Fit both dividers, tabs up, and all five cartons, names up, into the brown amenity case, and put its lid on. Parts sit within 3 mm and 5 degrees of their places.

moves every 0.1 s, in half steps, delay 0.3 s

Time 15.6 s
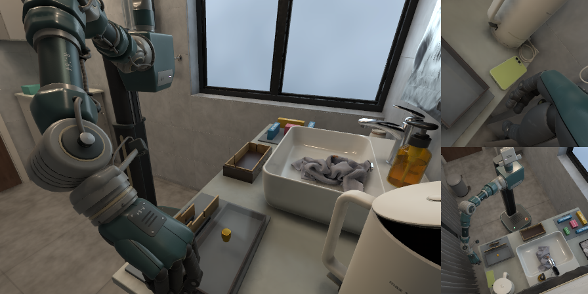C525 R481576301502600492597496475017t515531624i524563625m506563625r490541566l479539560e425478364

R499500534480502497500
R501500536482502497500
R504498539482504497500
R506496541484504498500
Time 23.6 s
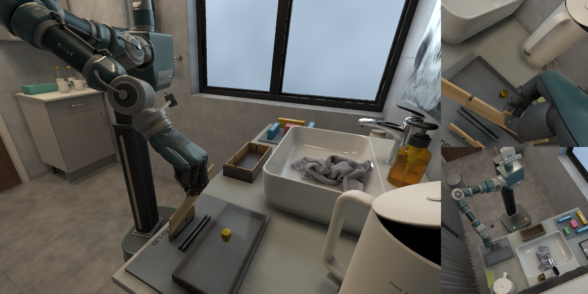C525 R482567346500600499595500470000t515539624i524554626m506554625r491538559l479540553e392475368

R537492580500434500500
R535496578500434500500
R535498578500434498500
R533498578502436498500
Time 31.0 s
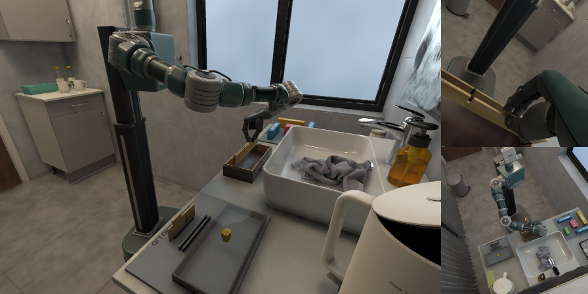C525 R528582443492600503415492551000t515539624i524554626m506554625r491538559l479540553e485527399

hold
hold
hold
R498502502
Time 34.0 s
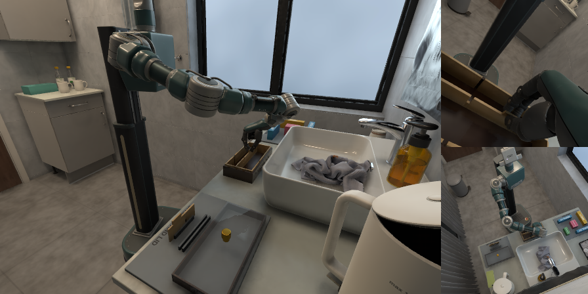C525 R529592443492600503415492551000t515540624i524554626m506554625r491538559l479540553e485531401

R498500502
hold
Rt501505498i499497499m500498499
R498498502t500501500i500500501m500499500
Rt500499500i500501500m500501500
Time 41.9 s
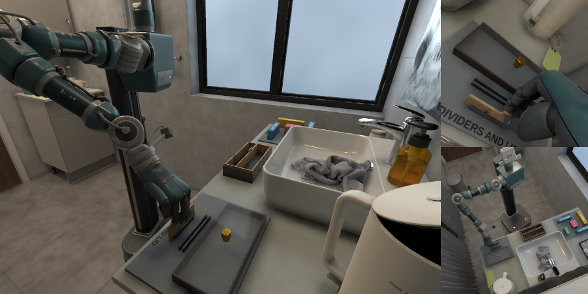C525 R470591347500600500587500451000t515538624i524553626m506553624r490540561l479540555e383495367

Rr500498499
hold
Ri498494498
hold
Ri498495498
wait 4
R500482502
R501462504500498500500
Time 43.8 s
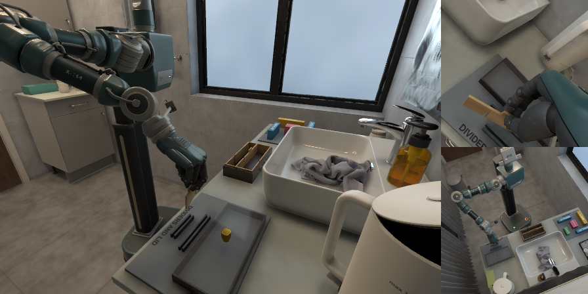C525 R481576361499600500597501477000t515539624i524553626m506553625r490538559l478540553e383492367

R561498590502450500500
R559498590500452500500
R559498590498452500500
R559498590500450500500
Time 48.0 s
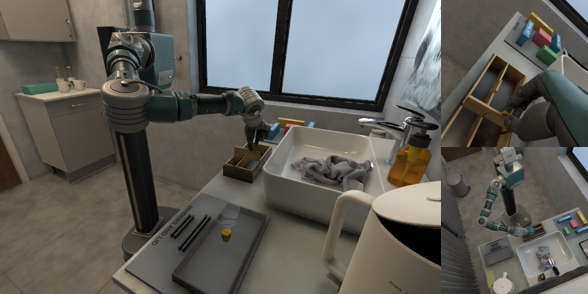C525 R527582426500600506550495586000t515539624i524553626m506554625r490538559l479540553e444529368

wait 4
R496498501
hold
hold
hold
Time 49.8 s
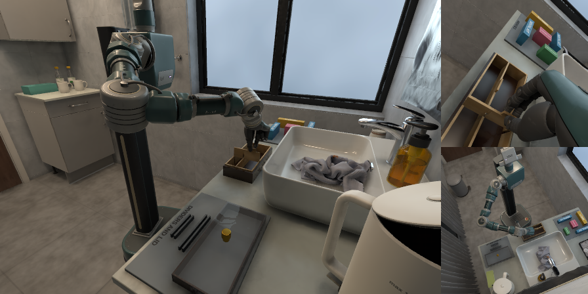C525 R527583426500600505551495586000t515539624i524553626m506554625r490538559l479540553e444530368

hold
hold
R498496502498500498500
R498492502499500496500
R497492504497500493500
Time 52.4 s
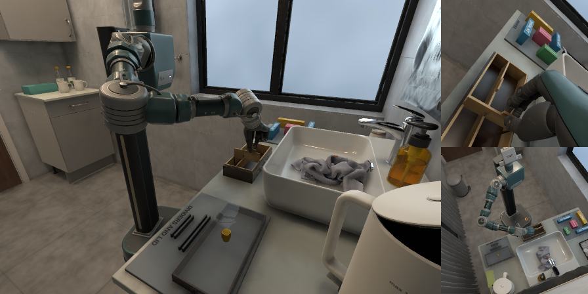C525 R527584426501600505551495586000t515539624i524553626m506554625r490538559l479540553e443530368

hold
R497500504
R497504504
R498508502
R500510502
R498510502
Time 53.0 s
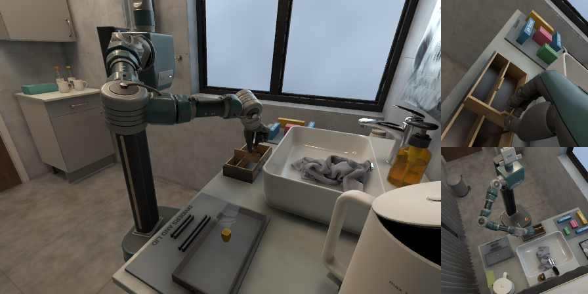C525 R527584426501600505551495586000t515539624i524553626m506554625r490538559l479540553e443530368

R497510504
R497510504
R499510504
R500508502
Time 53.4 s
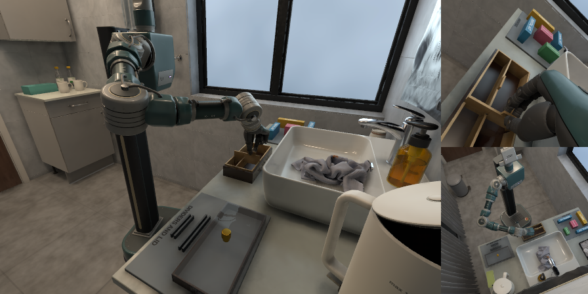C525 R527587426501600505551495586000t515539624i524553626m506554625r490538559l479540553e443531368

R498508502
R498508502
R500508502
R500510502
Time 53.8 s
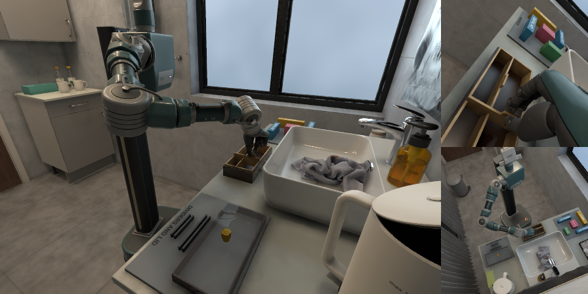C525 R527589426501600505551495586000t515539624i524553626m506554625r490538559l479540553e444532369

R498510502
R498506502
hold
hold
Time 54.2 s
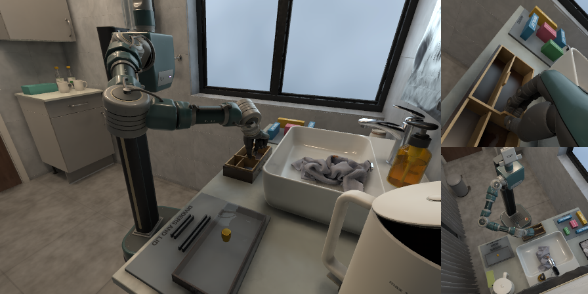C525 R527591426501600505551495586000t515539624i524553626m506554625r490538559l479540553e444533369

Rt501508497i499496498m500497498
Rt500503499i500499499m500499499
R497496504t500499500i500501500m500501500
Rt500499500i500501500m500501500
R500496502t500498500i500502500m500502500
R500494502t500498500i500503500m500502500
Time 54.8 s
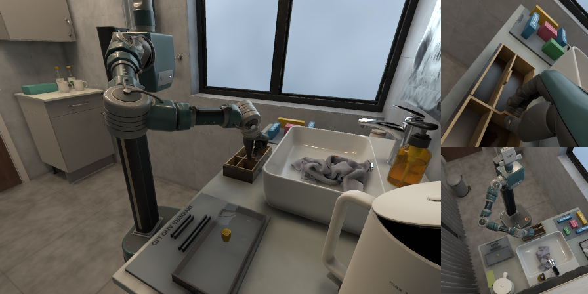C525 R527592426501600505551495586000t515538624i524553626m506554625r490538559l478540553e443534369

R500484502t500494500i500507500m500506500r500500501l500500501
R498472502t500490500i500511500m500510500r500500502l500500503
R498460502t500493500r500501505l500499503
R498452502l500500503
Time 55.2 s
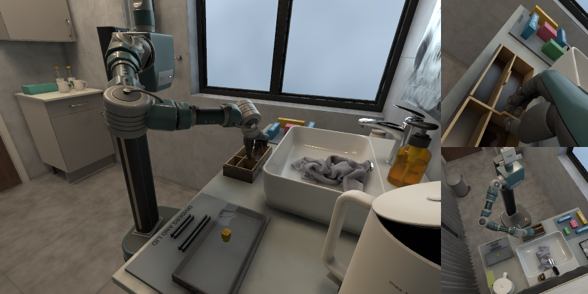C525 R527591426501600505551495586005t515536624i524556626m506556625r490538559l479540553e444533369

R500458502t500499500l500500503
R500472502r500500502l500500502e503486496
R497486504r500500502l500500502e503486496
R497494504r500501501e500494498
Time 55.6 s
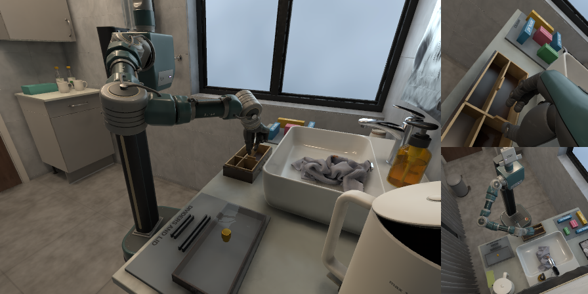C525 R527583426502600505551495586023t515528624i524566626m506566625r490539563l478540556e443530368

Rr500501502l501499502
Rr500501501
B500501501
B501505508
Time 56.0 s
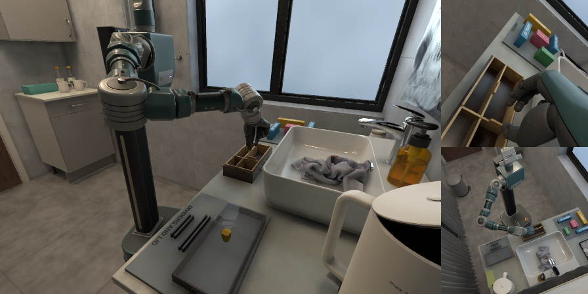C525 R527580426502600505551495586024t515528624i524566626m506566625r490539565l478540558e444528367

B502513520
B504523536
B505533549
B505540560
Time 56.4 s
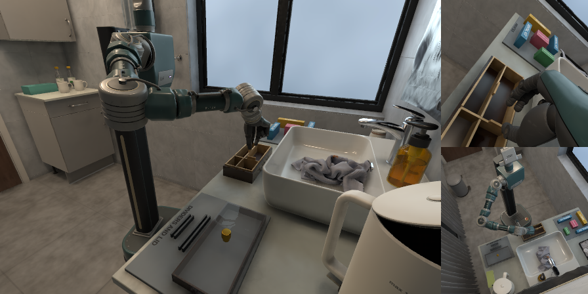C525 R527580427502600505550494586024t515528624i524566626m506566625r490540566l479539560e445528368

B505545567
B506547572
B506548572
B505547570
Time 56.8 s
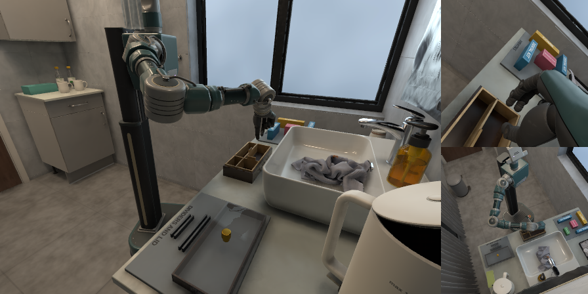C525 R538580451501600506540495591024t515528624i524566626m506566625r490540566l479539560e466528387

B505543565
B504537558
B504530547
B503522534
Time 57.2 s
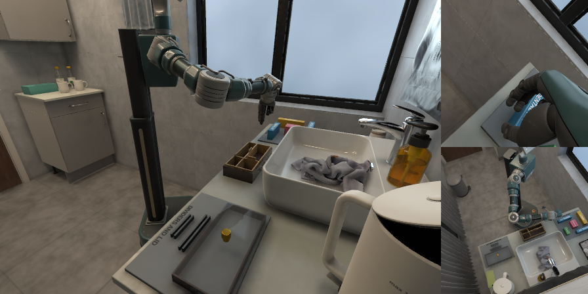C525 R550580505499600505517495598024t515528624i524566626m506566625r490540566l479539560e493528420

B502512519
hold
hold
hold
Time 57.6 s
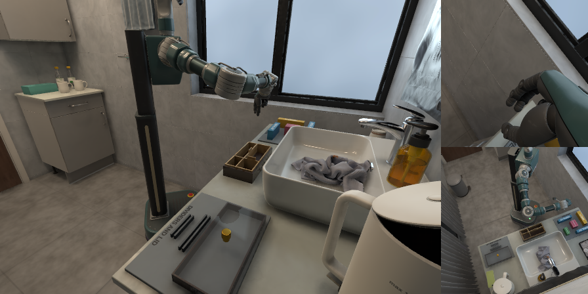C525 R550580538499600505502495600024t515528624i524566626m506566625r490540566l479539560e506528446

hold
hold
hold
hold
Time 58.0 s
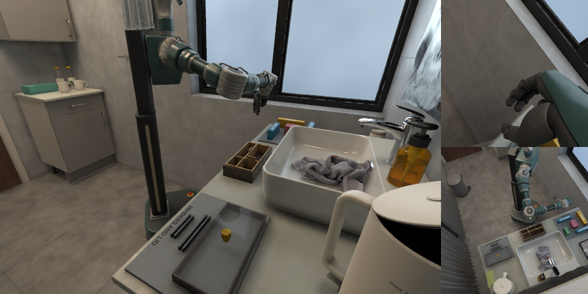C525 R550580539499600505501495600024t515528624i524566626m506566625r490540566l479539560e507528448

hold
R511498494500504500500t500498500i500502500m500502500
R528496488498510500500t500492500i500507500m500508500
R546496479498514500500t500487500i500512500m500513500
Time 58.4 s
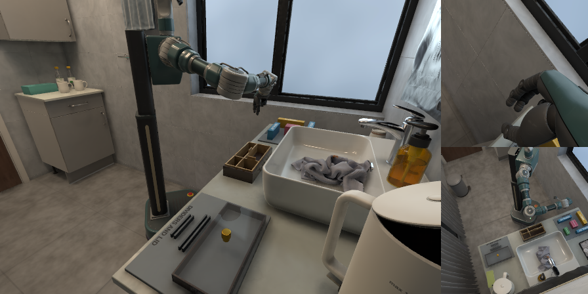C525 R550580540499600505501495600024t515528624i524566626m506566625r490540566l479539560e507528448

R561494471498518500500t500483500i500516500m500516500
R572494464498524500500t500483500i500516500m500516500
R581492461496526499500
R583492460496526497500
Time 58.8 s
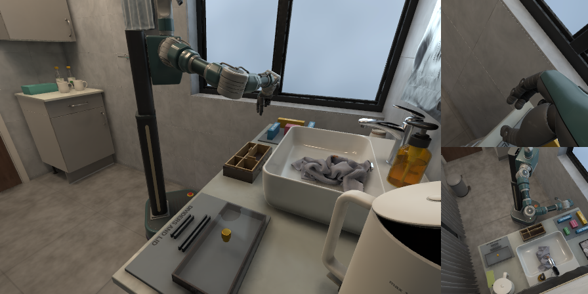C525 R556579537499600505507495600037t515521624i524573626m507573625r490540566l479539560e508528448

R583494460496526497500
R579498461496524499500
R574498463496524499500
R567506470496522499500e519494525
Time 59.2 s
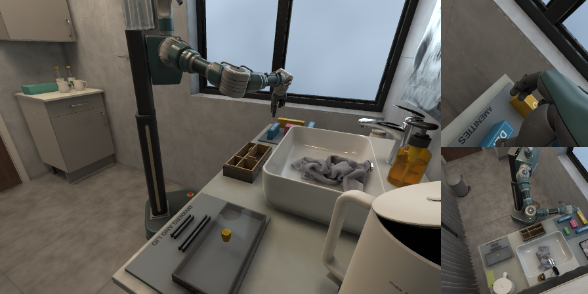C525 R574578528500600503526497597069t515505624i524588626m507589625r490540566l479539560e509527450

R556514474498518500500
R537518483498512498500
R516518490498506498500
R503510496
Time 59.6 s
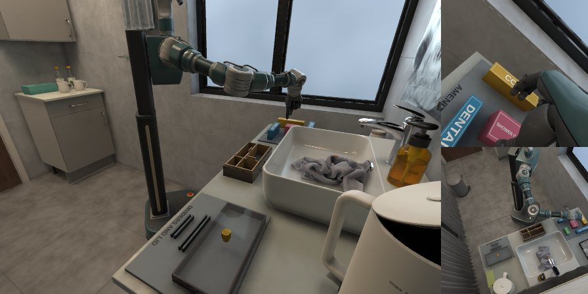C525 R589578521499600501541499591070t515504624i524589626m507589625r490540566l479539560e513526455

hold
R498500502
hold
Rt500502500
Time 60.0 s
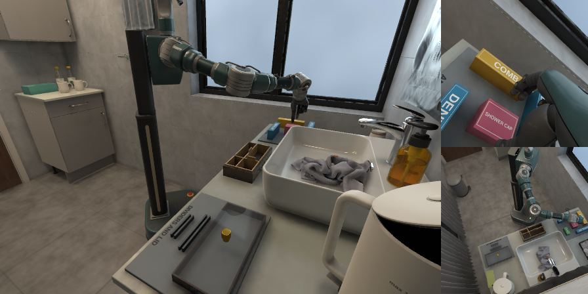C525 R596582517500600500548500588070t515504624i524589626m507589625r490540566l479539560e515527458

R494510499500502500500i499499500m500499500
R492522499
R492530499500502500500
R494532499
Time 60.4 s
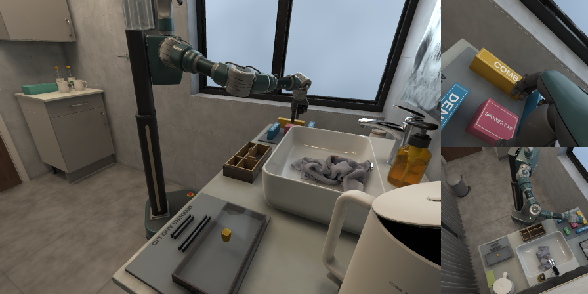C525 R596582517500600500548500588069t515504624i524589626m507589625r490540566l479539560e515527458

R494530499
R496522501
hold
R497502504
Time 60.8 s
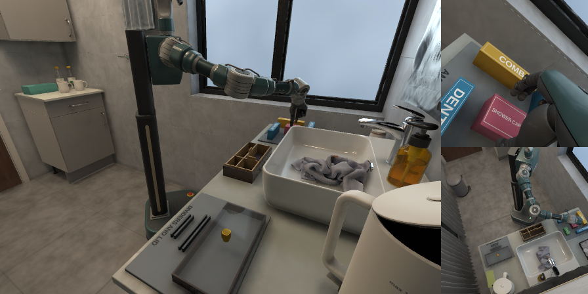C525 R595588516500600500549500587067t515506624i523588626m507588625r490540566l479539560e514530458

R498498502
hold
hold
hold
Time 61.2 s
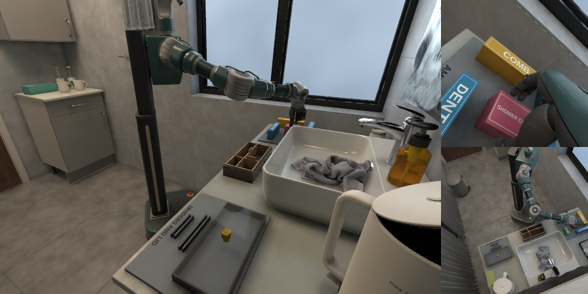C525 R595592516500600500549500587067t515506624i523588626m507588625r490540566l479539560e514531459

Rt500505500i500496500m500495500
hold
Rt500505500i500496500m500495500
Rt500505500i500496500m500495500
Rt500504500i500496500m500495500
Rt500504500i500496500m500495500
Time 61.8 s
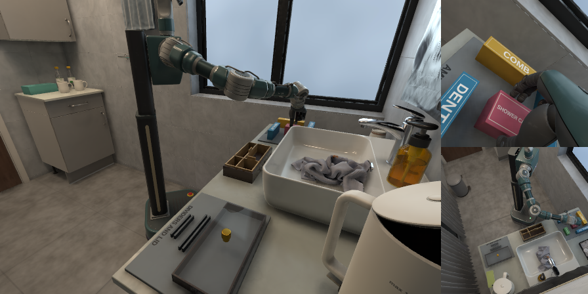C525 R595592516500600500549500587059t515510624i523584626m507584625r490540566l479539560e514531459

Rt500499500i500495500m500501500
Ri500499500
Rt500505500i500499500m500498500l500500499
Rt501511499i500498499m500495499r500500497l500500498
Rt501512499i500496499m500494499l501500497
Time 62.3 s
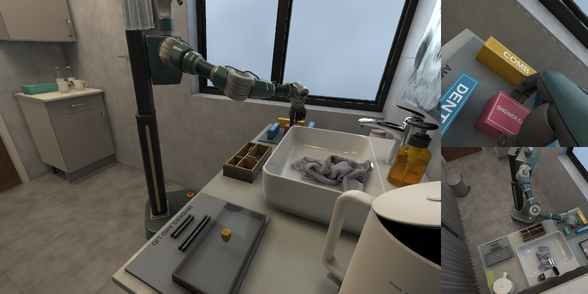C525 R595591516500600500549500587054t515511624i523580626m507581625r490540566l479539560e514531459

Ri500495499m500494499r500500497
Ri500494500r500500497l501500497
Rr500500497
Rt500510499r500500497l500500498
Rr500500497l500500498
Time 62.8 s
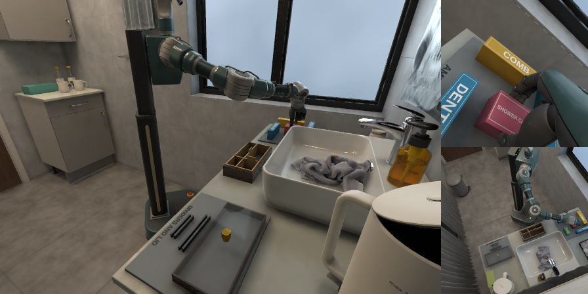C525 R595592516500600500549500587051t515514624i524580625m507580625r490540563l479539557e514531459

hold
Rr500498499l500500498
Rt501510499
hold
hold
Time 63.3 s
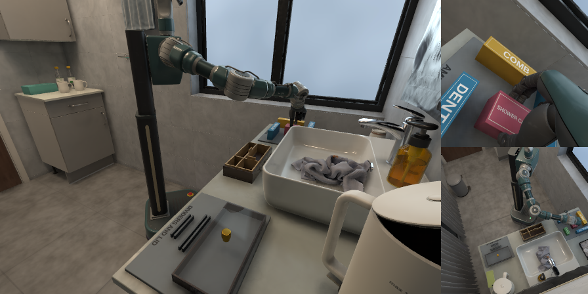C525 R595592516500600500549500587051t515513624i524579626m507580625r491540559l479539554e514531459

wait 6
R498480502
R498458502
R498432502
R496414497500502500500e504462486
R491398491500504500500e499454478
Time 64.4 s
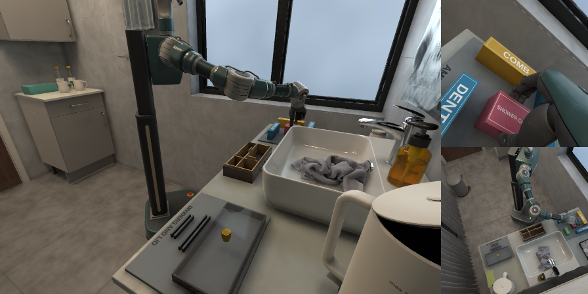C525 R595591516500600500549500587051t515513624i524579626m507579625r491538559l479539553e514531458

R484396483500508500500
R471406465498516500500
R458420445498524500500
R446442429500532500500
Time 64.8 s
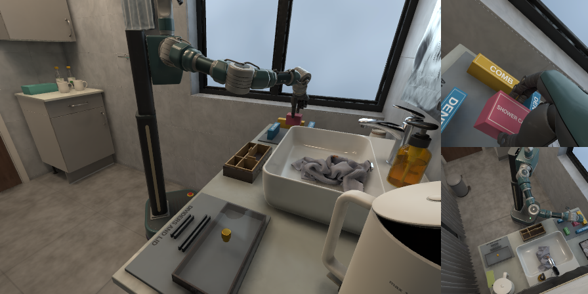C525 R595573515500600500550500587051t515513624i524579626m507579625r491538559l479539553e514523454

R441464420500536502500
R437484418500538502500
R435496418500540500500
R434498415500540500500
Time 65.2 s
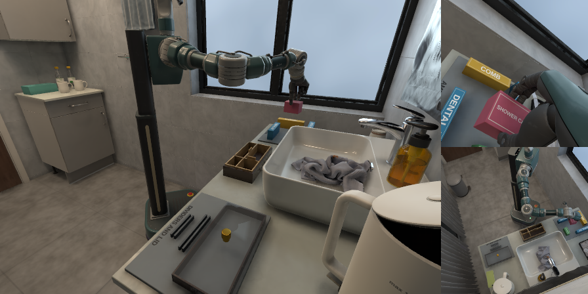C525 R586556504501600500564500577051t515513624i524579626m507579625r491538559l479539553e504515441

R434498415500540502500
R434500415500540502500
R436500416498540502500
R436500414498538502500e409462472
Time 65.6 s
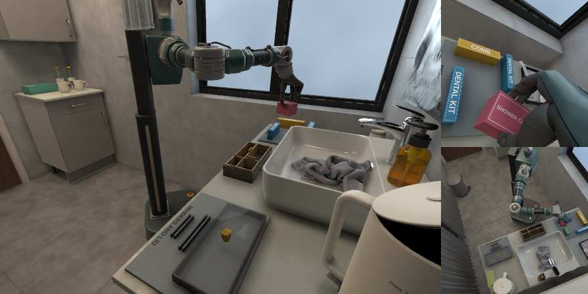C525 R573554486500600500584500554051t515513624i524579626m507579625r491538559l479539553e485509426

R436498414500538500500
R436498416500540500500
R434500415498540502500
R434498415498540502500
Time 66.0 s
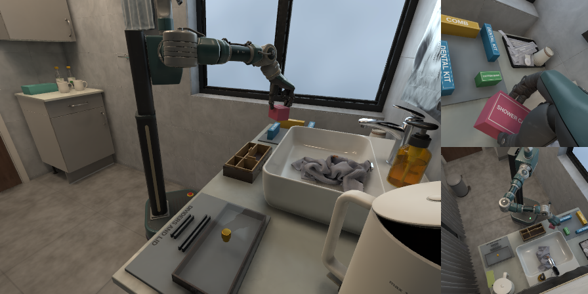C525 R558554467499600499596501527051t515513624i524579626m507579625r491538559l479539553e465500419

R436498416500540502500
R436500416500538500500e420476508
R438506416500538500500
R441516420498536502500
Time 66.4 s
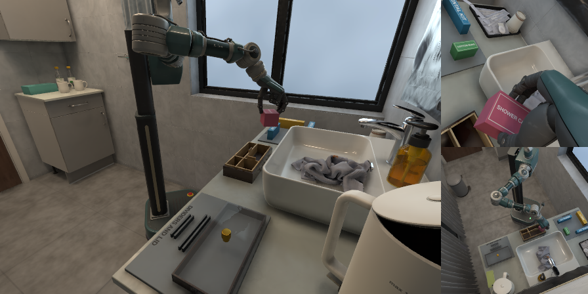C525 R546554450499600499600501501051t515513624i524579626m507579625r491538559l479539553e445491417

R446530429498532502500
R456544443500528500500
R466556457500522500500
R478564470498514502500e501516496
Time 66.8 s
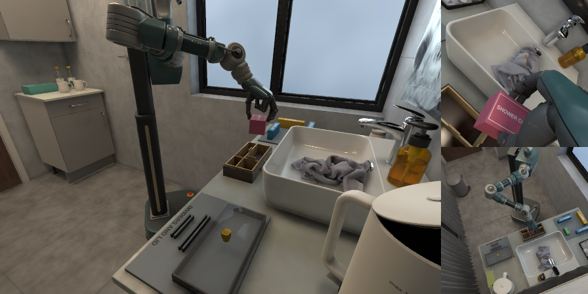C525 R530555429499600500595501469051t515513624i524579626m507579625r491538559l479539553e430486420

R488566484498508502500e513524492
R495554495e515522492
R498536500500502500500
R498518502
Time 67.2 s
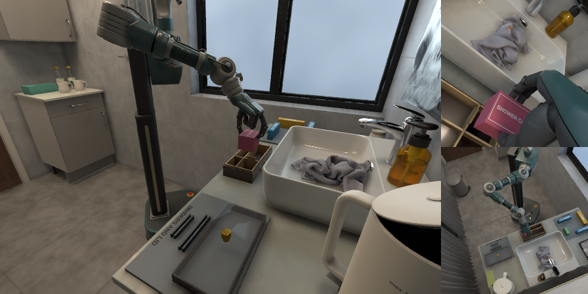C525 R523565419499600500589501454051t515513624i524579626m507579625r491538559l479539553e426487420

hold
hold
hold
hold
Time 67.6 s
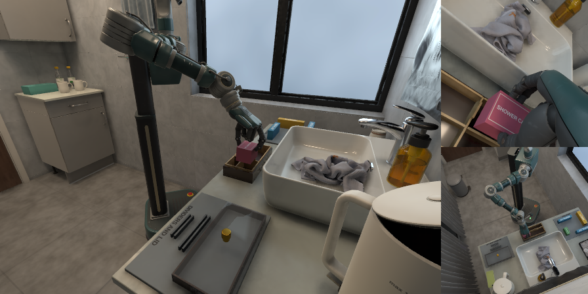C525 R521576418498600500587502451051t515513624i524579626m507579625r491538559l479539553e428490419

R502500502
hold
R502500502
hold
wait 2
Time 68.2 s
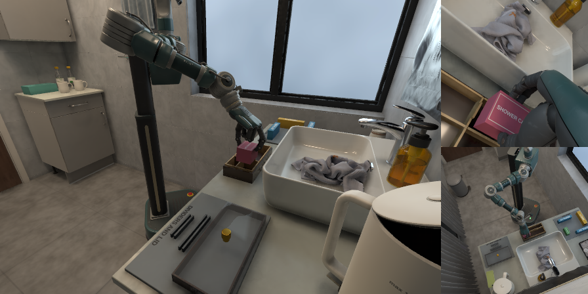C525 R522576418498600500587501451051t515513624i524579626m507579625r491538559l479539553e428490419

R502502502500500498500
R502508502501500496500
R502510502501500496500
R500510502
R500510502498500498500
R500510502
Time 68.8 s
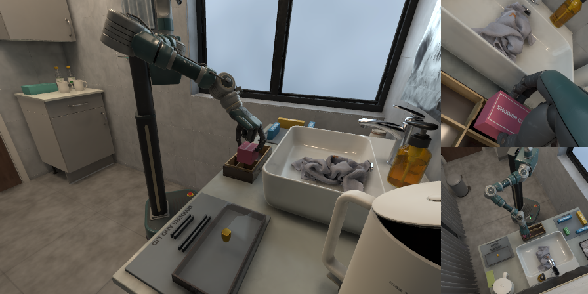C525 R522577418500600500587500451051t515513624i524579626m507579625r491538559l479539553e428491419

R500510502
R500510502
R501510504
R501510504
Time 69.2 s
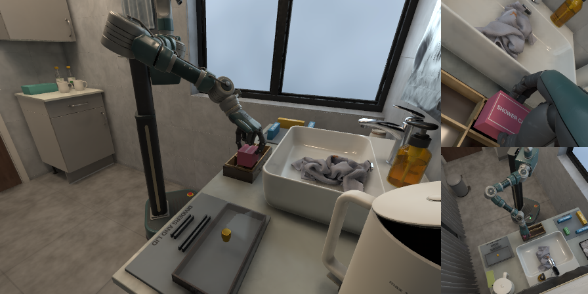C525 R522580418501600500587499451051t515513624i524579626m507579625r491538559l479539553e428492419

R500508502
hold
hold
R500508502
